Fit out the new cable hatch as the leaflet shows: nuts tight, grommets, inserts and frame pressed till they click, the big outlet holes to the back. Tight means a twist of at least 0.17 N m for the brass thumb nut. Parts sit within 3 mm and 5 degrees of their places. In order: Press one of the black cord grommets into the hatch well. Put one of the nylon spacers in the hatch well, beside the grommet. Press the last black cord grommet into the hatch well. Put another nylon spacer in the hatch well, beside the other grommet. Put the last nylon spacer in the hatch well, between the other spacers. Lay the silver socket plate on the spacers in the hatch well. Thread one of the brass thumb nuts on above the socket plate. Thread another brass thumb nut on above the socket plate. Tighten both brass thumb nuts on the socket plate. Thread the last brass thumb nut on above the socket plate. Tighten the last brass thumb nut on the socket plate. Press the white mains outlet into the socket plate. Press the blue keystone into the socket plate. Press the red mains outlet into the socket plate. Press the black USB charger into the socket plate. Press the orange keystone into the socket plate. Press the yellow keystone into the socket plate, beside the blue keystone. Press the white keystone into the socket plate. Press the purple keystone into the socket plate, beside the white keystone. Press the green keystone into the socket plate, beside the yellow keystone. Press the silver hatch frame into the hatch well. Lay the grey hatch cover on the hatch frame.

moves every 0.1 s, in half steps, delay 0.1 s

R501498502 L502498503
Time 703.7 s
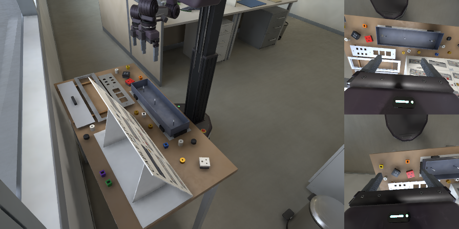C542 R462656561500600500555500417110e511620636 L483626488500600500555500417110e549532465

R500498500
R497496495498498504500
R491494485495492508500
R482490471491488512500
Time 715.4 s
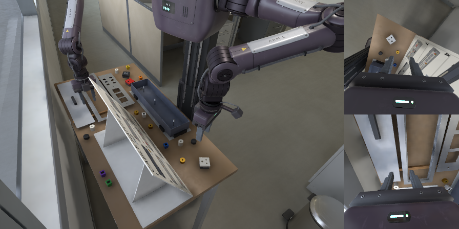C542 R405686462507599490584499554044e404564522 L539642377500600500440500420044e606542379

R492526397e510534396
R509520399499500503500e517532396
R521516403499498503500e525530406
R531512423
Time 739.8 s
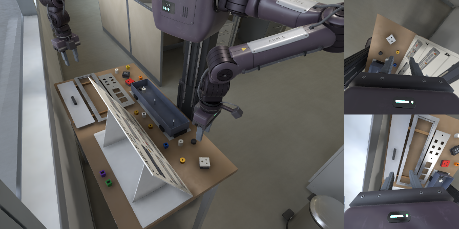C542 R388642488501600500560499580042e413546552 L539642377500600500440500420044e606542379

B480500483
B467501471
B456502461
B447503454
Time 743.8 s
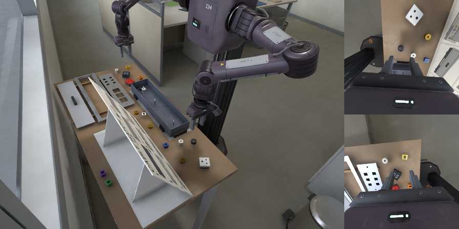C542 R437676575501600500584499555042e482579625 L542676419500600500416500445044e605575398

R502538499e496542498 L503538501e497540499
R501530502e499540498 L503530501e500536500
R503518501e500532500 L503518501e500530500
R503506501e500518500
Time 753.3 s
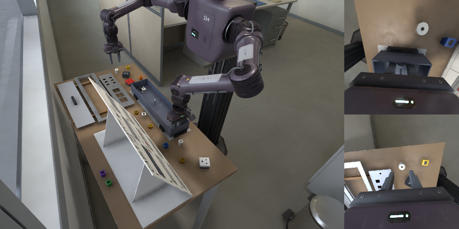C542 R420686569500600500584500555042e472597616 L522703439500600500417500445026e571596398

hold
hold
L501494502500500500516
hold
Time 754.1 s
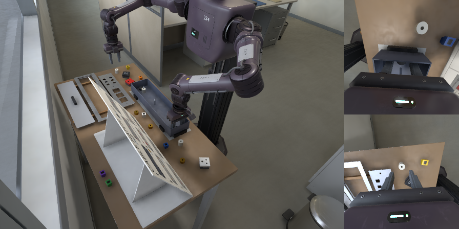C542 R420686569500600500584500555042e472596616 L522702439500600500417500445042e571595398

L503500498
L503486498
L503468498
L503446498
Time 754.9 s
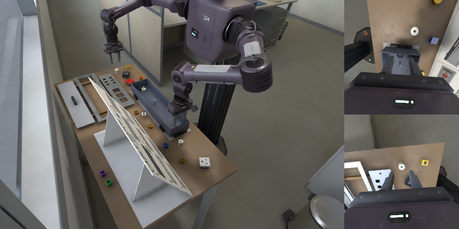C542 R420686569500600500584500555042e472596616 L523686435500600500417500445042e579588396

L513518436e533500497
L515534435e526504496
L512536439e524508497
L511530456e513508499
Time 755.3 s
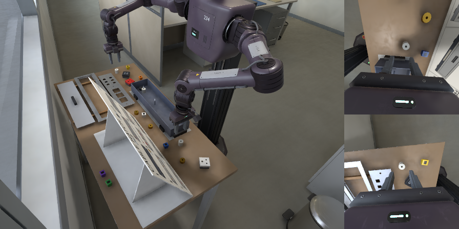C542 R420686569500600500584500555042e472596616 L525691423500600500417500445042e585588396

L508522474
L504510488
L502502496
hold
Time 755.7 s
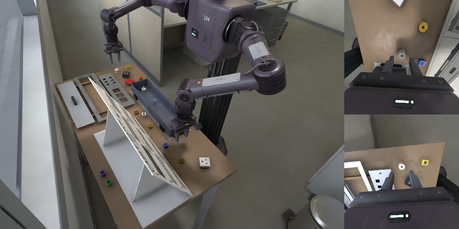C542 R420686569500600500584500555042e472596616 L526695417500600500417500445042e587590396

hold
L502502499
L502506496
L505514492
L505524492
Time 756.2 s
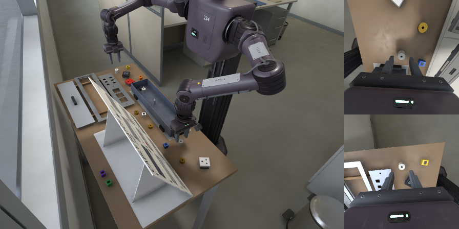C542 R420686569500600500584500555042e472596616 L526696417500600500417500445042e587590396

L504528495
L502528499
L502522499
L503516501
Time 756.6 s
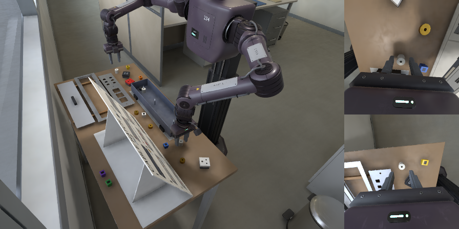C542 R420686569500600500584500555042e472596616 L526702416500600500417500445042e586592396

hold
hold
hold
L500500500498500501460
L500500500498500501460
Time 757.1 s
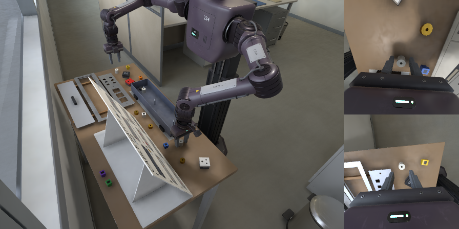C542 R420686569500600500584500555042e472596616 L526703416500600500417500445042e585593396

L503498501500500500460
L503498501
L503500501500500500471
hold
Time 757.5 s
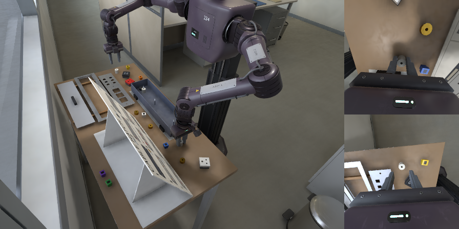C542 R420686569500600500584500555042e472596616 L526703416500600499417500445023e585593396

L503490501
L503474501
L499448510
L495418526
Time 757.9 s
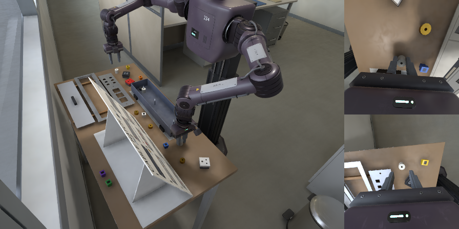C542 R420686569500600500584500555042e472596616 L526701416500600499417500445023e586592396

Re498502497 L488410549e488466500
L482428574e457470502
L475454590500500500500e436482506
Re495500496 L473480595e420496511
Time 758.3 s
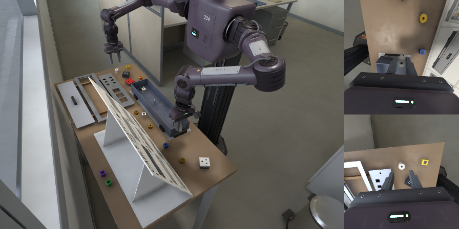C542 R420686569500600500584500555042e472597616 L522683429499600499417499445023e580585396

L476494584e422502514
L483500561
L494502536
L500504516
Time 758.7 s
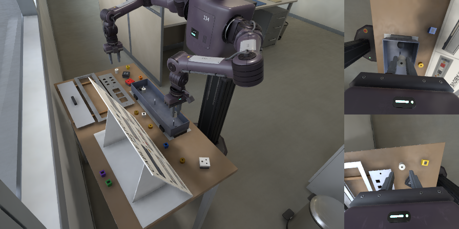C542 R420686569500600500584500555042e472596616 L517681446500600499417499445023e567586399

L502510503
L502516499
L502520499
L502518499
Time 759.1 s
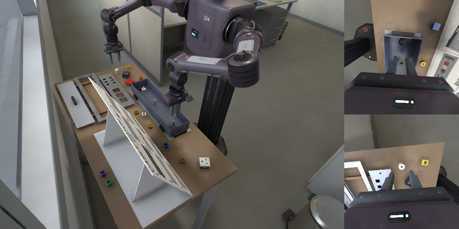C542 R420686569500600500584500555042e472596616 L517684447500600499417499445023e566587399

L502510499
hold
hold
hold
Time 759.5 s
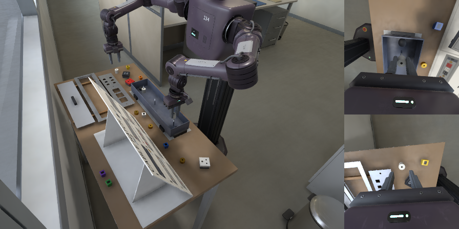C542 R420686569500600500584500555042e472596616 L517686447499600499417499445023e566589399

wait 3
L507506496
L508512493502500499500
L507514496
L503514498
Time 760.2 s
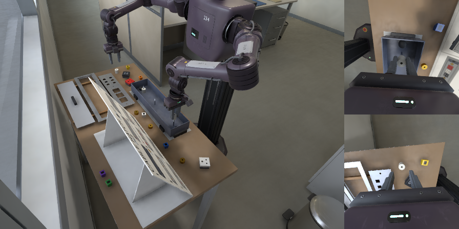C542 R420686569500600500584500555042e472596616 L517688446500600500417500445023e566589399

L502514499
L503514501
hold
hold
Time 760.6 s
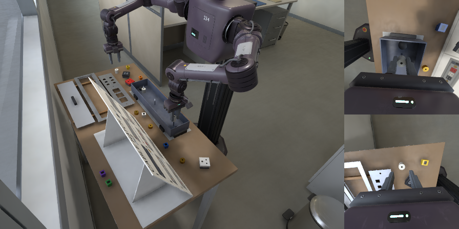C542 R420686569500600500584500555042e472596616 L518691446500600500417500445023e566591399

hold
L502512499
L502524499
L503534501
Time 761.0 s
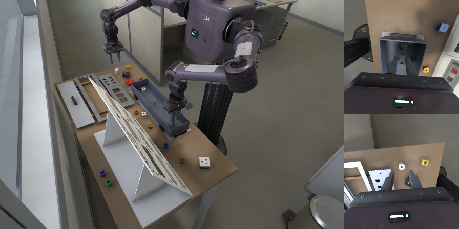C542 R420686569500600500584500555042e472596616 L518693446500600500417500445023e566592399

L504538500
L503530501
L503518501e490502503
L503508501e494498501
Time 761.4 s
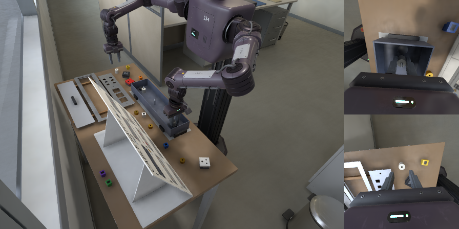C542 R420686569500600500584500555042e472596616 L518700446500600500417500445023e565596400

hold
hold
hold
R503506501 L502504499500500500519
R507518503
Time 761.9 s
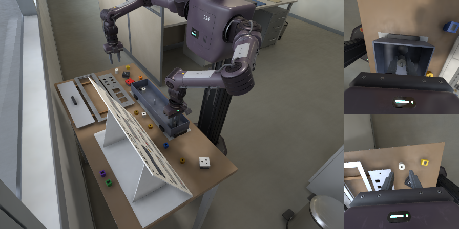C542 R420686569500600500584500555042e472596616 L518700446500600500417500445023e564595400

R507528503
R504530502
R504528502
R504520500
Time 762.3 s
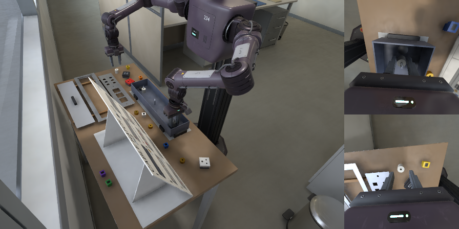C542 R421692570500600500584500555042e472597616 L518701446500600500417500445037e564596400

R504508500
L504494500
R503498501 L504482500
L502468496
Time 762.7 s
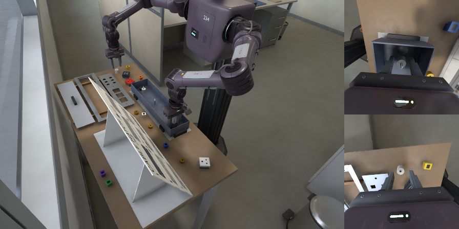C542 R421695570500600500584500555042e472598616 L518701446500600500417500445042e564595400

L503444482
L509428464
L515438440
L519460419
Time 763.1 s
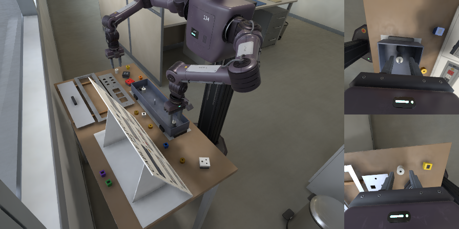C542 R421695570500600500584500555042e472598616 L518689442500600500417500445042e570590398

L521482396e571480490
L523496379
L524500373
L524500381
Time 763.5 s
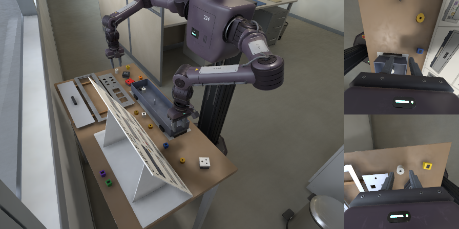C542 R421695570500600500584500555042e472598615 L522684419500600500417500445042e586586396

L520502397
L517506420
L513506448
L507504470
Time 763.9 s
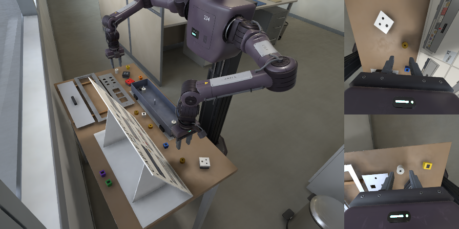C542 R421695570500600500584500555042e472598615 L526685397500600500417500445042e594586396

L503502486
hold
hold
R501498502498506501500
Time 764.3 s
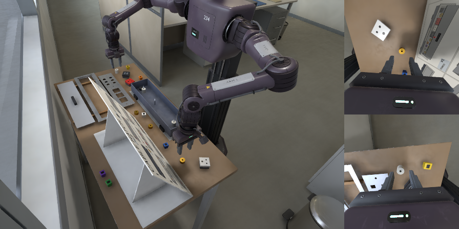C542 R421695570500600500584500555042e472598615 L527686392500600500417500445042e595587396

R500498500498514501500
R502498499500528500500
R502500499499540498500
R499500498499546498500
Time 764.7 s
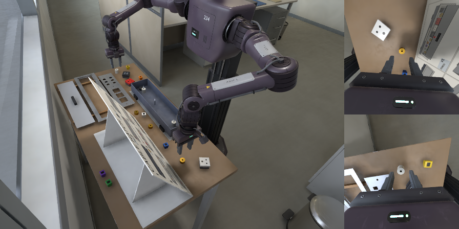C542 R421695570500600500591500541042e472598616 L527686393500600500417500445042e595587396

R499500498500546500500
R501510497500538500500
R502520499500528500500
R502528499500516500500
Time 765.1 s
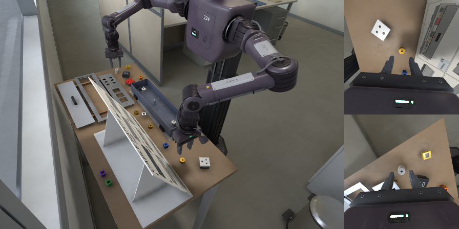C542 R420696569500600499599500513042e472599615 L527686392500600500417500445042e595587396

R503530501
R503526501
R502516499
R502508499
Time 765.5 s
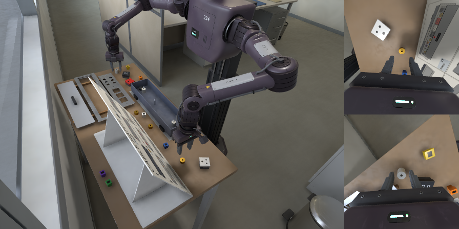C542 R420702569501600499600499506042e471601613 L527686392500600500417500445042e595587396

hold
hold
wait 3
R503496501
hold
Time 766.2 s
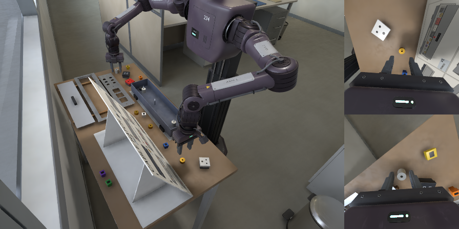C542 R420704569500600499600500506042e471602613 L527686392500600500417500445042e595587396

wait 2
R503498501500500500460
R503498501500500500460
R503498501500502500460
hold
R500500500500500500461
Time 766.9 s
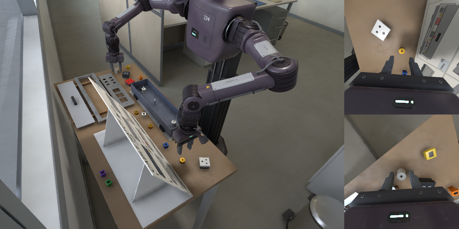C542 R420703569501600499600500505039e471602613 L527686392500600500417500445042e595587396

hold
R503500501
hold
R507492496
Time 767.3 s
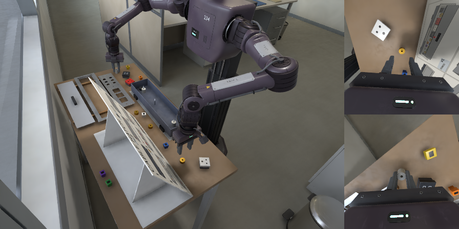C542 R420703569501600499600500505021e471602613 L527686392500600500417500445042e595587396

R512476488501502502500
R524450474501506502500
R540424455500510500500
R557414435500512500500
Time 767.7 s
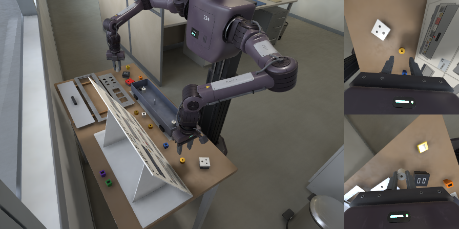C542 R424696565500600500600500502021e471600614 L527686393500600500417500445042e595587396

R573422416500516500500
R582446404501520497500e475506471
R588474398501522497500e460506449
R589492395500522500500e453498437 Le493494500
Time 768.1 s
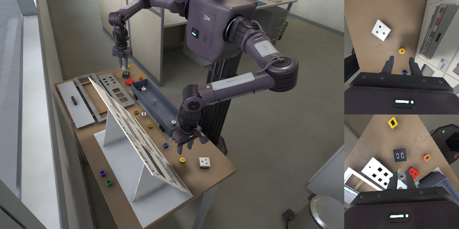C542 R440681546500600500599500489021e470598613 L527686392500600500417500445042e595586396

R589498395500520500500e448494422
R590498397499520498500e447484408
R592498398499522498500e449476393
R591498399500522500500e454464374
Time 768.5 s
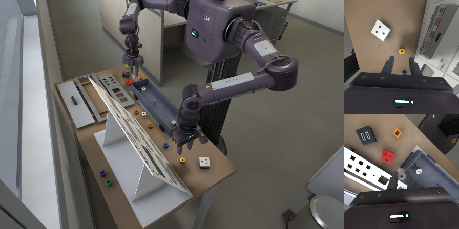C542 R459681522500600500596500473021e459597597 L527686392500600500417500445042e595586396

R590500397500522500500e464454358
R587500401500522500500e481450353 Le497502499
R581498407500520500500e499456356
R571498420500518500500e509478383
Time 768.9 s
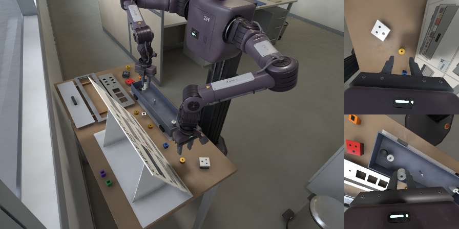C542 R479681500499600501591501458021e452587566 L527686392500600500417500445042e595586396

R556498438499514498500
R540502457497510499500
R523506479
R511510491499502498500
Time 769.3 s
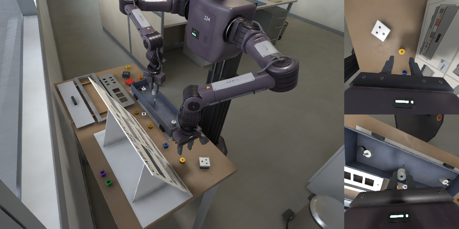C542 R490682487499600500586501449021e454585546 L527686392500600500417500445042e595586396

R503516498
R501518502
R501514502
R502510503
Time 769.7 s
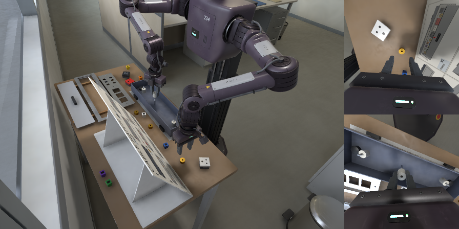C542 R490685486500600500586500449021e454588544 L527686392500600500417500445042e595586396

hold
hold
R499498503
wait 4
R499500505
